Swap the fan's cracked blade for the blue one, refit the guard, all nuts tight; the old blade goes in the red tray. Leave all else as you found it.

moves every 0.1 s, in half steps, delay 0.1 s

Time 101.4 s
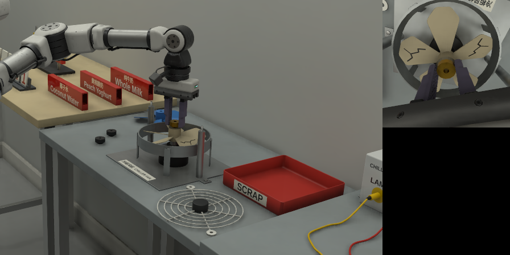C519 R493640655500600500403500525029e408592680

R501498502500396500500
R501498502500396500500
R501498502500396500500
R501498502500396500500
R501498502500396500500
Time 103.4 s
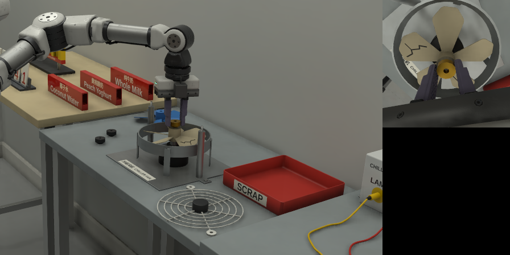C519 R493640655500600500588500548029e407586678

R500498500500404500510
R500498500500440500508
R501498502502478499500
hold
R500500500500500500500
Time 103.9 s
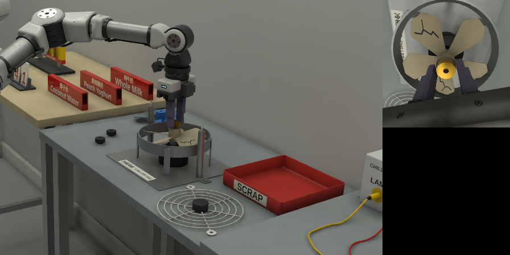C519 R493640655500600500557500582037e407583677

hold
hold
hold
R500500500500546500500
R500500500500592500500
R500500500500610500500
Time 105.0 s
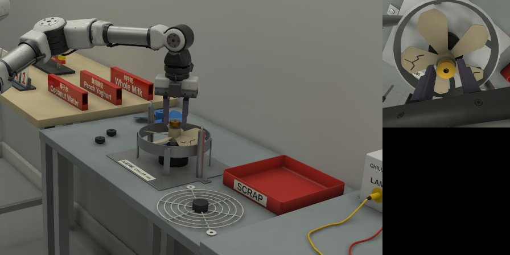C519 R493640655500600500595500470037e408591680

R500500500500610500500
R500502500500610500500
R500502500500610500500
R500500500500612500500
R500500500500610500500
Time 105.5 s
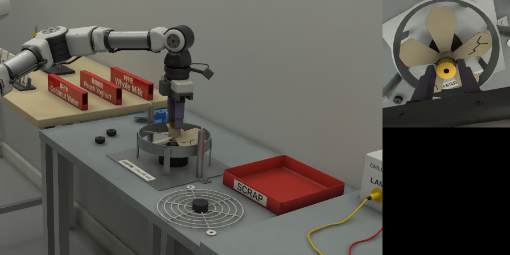C519 R493640655500600500523500403037e409597681

R500500500500610500500
R500500500500610500500
R500500500500610500500e498490499
R500500500500610500500
R500498500500610500500
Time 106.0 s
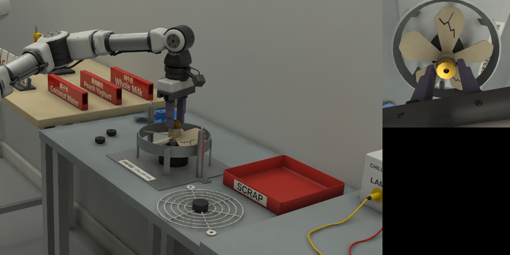C519 R493640655500600500428500431037e409597681

R500500500500612500500
R500500500500612500500e499508502
R500500500500610500500e498486499
R500500500500610500500
R500500500500610500500
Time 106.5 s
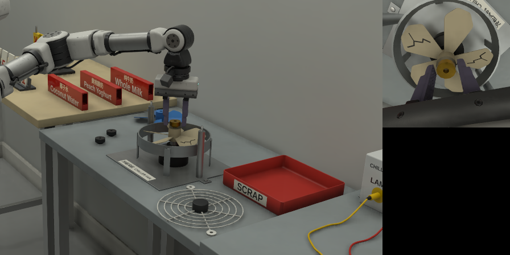C519 R493640655500600500404500527037e409597681

R500500500500610500500
R500500500500610500500e501492498
R500500500500610500500e499482496
R500500500500610500500
R500500500500602500500
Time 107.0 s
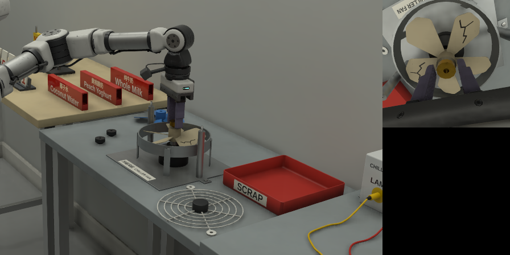C519 R493640655500600500474500597037e409597681

R500500500500564500500
R500500500500524500500
hold
R500500500500500500481
hold
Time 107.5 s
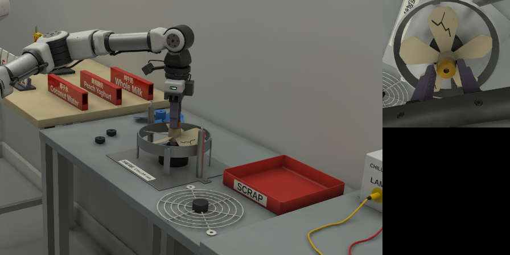C519 R493640655500600500514500599037e409599681

R500500500
hold
hold
hold
R500500500500492500500
R500500500500454500500
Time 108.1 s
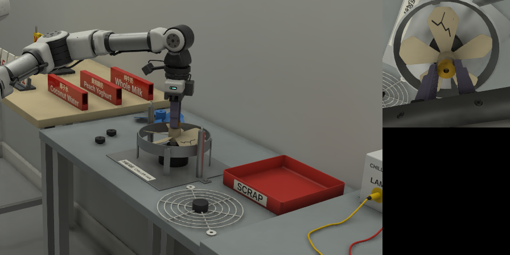C519 R493640655500600500511500599028e409599681

R500500500500412500500
R500500500500394500500
R500500500500390500500
R500500500500390500500
R500500500500390500500
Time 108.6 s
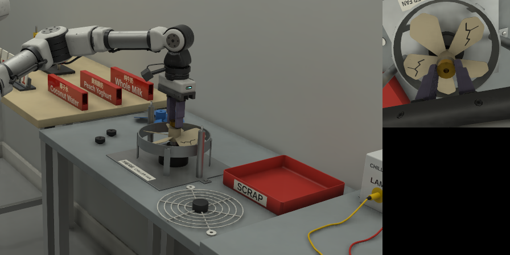C519 R493640655500600500427500568028e408594681

R500500500500388500500
R500500500500388500500
R501500502500390500500
R501500502500390500500
R501500502500390500500
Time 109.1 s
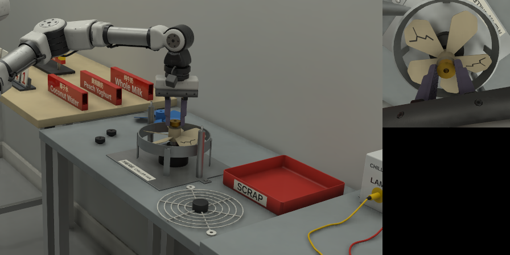C519 R493640655500600500404500472028e407589679

R500500500500390500500
R500498500500390500500
R500500500500390500500e499494498
R500500500500388500500e500498500
R500500500500388500500e500498500
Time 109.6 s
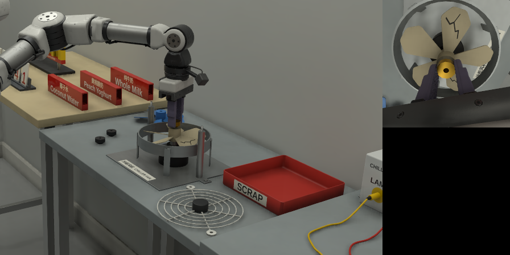C519 R493640655500600500476500403027e407585678

R500500500500390500500e501510504
R501500502500390500500
R501500502500390500500e499490496
R501500502500390500500e500500500
R501500502500388500500e500500500
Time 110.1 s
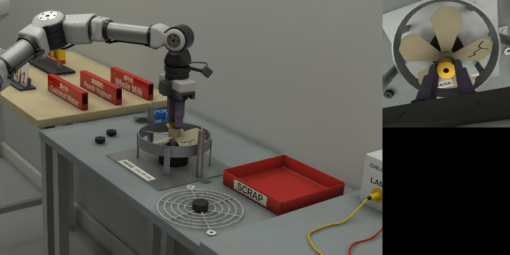C519 R493640655500600500571500429027e407585678

R501500502500388500500e501504502
R501500502500390500500e501506502
R501500502500390500500
R501500502500390500500e500498500
R501500502500388500500e501506502
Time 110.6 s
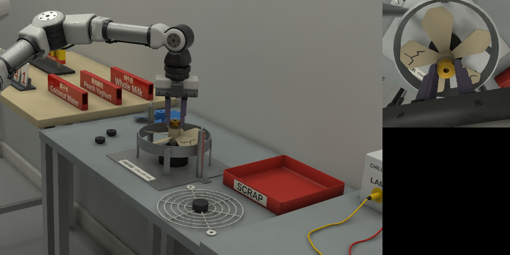C519 R493640655500600500597500525027e407585678

R501498502500388500500
R501498502500398500510
R501498502500436500500
R499498502500476500500
hold
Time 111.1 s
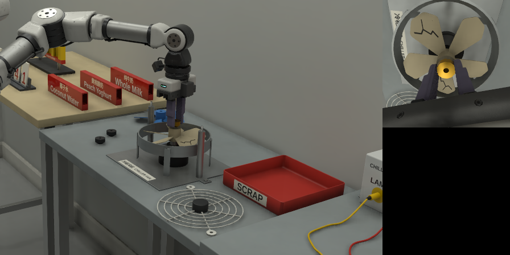C519 R493640655500600500557500582037e406583677

R499500498
hold
hold
hold
R500500500500544500500e504514505
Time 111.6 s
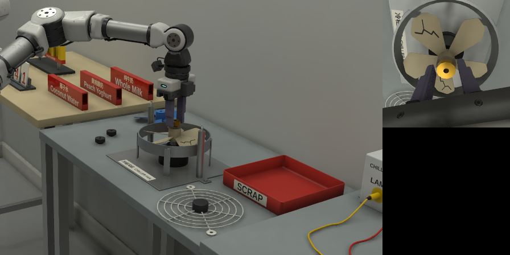C519 R493640655500600500557500582037e406583677

R500500500500590500500
R501502502500606500500
R500502500500608500500
R500500500502608499500
R500500500502608499500
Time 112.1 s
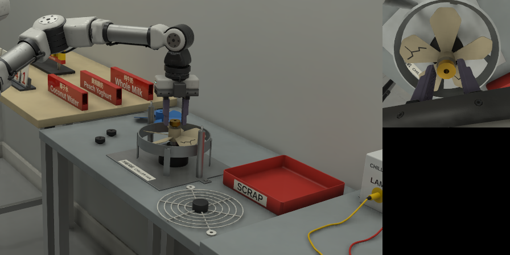C519 R493640655500600500600500503037e407589679

R500502500500606500500
R499500498500606500500e504528507
R500500500500608500500
R500500500501608502500
R500500500501606502500
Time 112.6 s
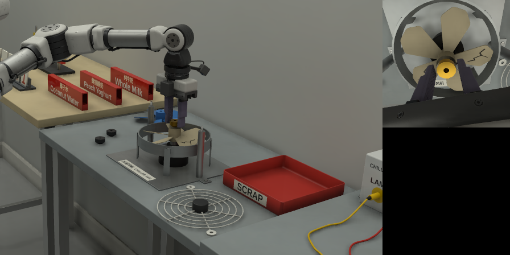C519 R493640655500600500556500417037e409595681

R500500500500606500500
R500500500500608500500
R500502500500608500500
R500500500498608501500
R500500500500608500500e498490499
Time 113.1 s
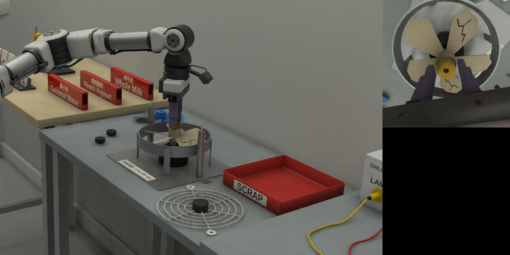C519 R493640655500600500459500409037e409598681

R500500500500606500500
R500500500500606500500
R500500500500608500500
R500500500500608500500e501506502
R500500500500608500500e498486499
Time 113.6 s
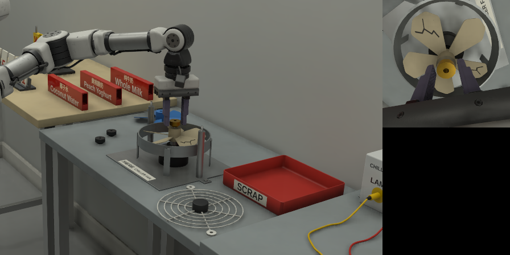C519 R493640655500600500401500486037e409599681

R500500500500608500500
R500500500500606500500
R500500500501606502500
R500500500500608500500e502502499
R500500500500608500500e496486499
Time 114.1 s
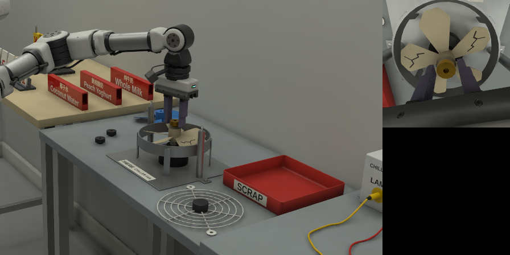C519 R493640655500600500435500576037e409598681

R500500500500608500500
R500500500500600500500
R500502500500562500500
R500500500500522500500
hold
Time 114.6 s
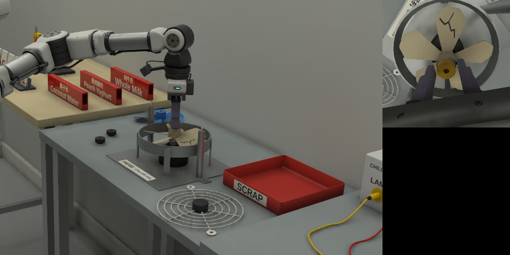C519 R493640655500600500498500600037e409598681

R500500500500500500481
hold
hold
hold
hold
hold
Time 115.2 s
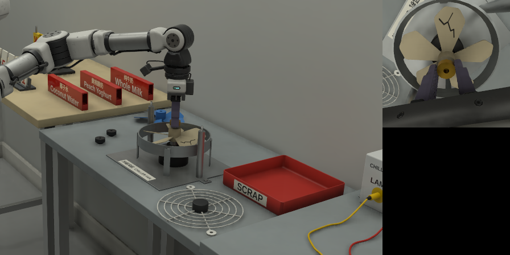C519 R493640655500600500498500600028e409598681

R500500500500492500500
R500500500500454500500
R500500500500414500500
R500500500500396500500
R500500500500394500500
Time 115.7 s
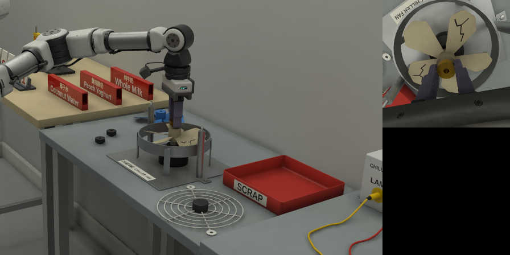C519 R493640655500600500447500585027e409596681

R500500500500394500500
R501500502500392500500
R501498502500392500500
R501498502500392500500
R501498502500392500500
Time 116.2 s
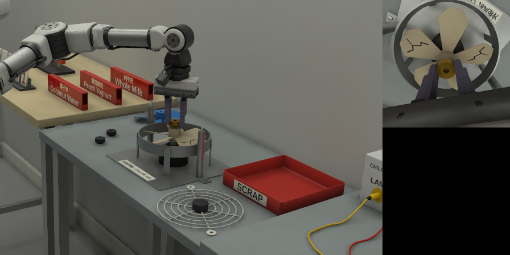C519 R493640655500600500400500501027e408592680

R501498502500392500500
R501498502500392500500e494470491
R501498502500392500500
R501498502500394500500e496482495
R501498502500394500500e500500500
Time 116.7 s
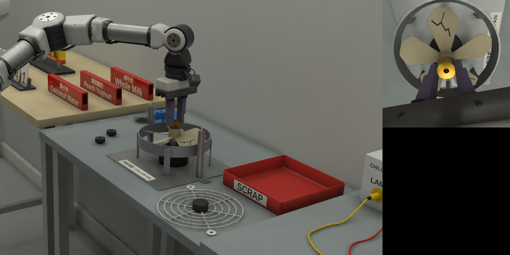C519 R493640655500600500446500416027e407585678

R501498502500392500500
R500498500500392500500e498496499
R500498500500392500500e501510504
R500498500500392500500
R500498500500392500500e498492499
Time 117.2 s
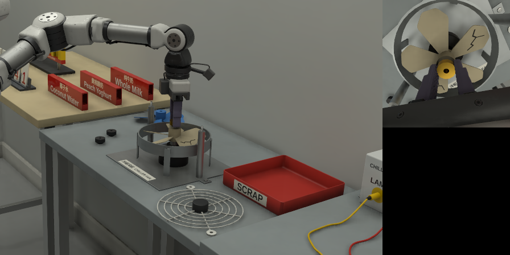C519 R493640655500600500551500414027e407585678

R500498500500392500500e501504502
R500498500500394500500
R500498500500394500500e498496499
R500498500500392500500e501506502
R500498500500392500500
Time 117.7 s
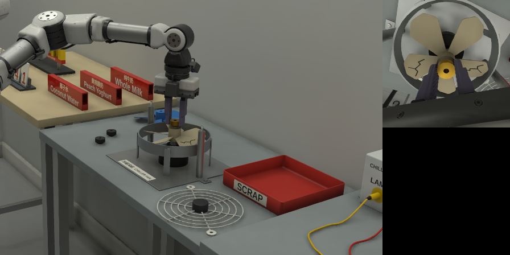C519 R493640655500600500599500487027e407586679

R500498500500392500500e499492496
R500498500500392500500e501506502
R500498500500392500500
R500498500500400500510
R500498500500438500500
